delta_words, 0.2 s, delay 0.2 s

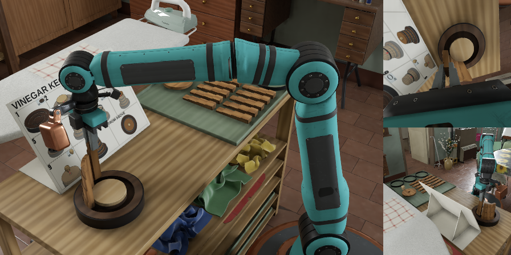R -271 756 934, 0 100 0, 73 0 -68, 10. Camera 938, 0 60 80, 100 0 0

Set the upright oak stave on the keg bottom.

R left 2 down 8 near 4 close 10
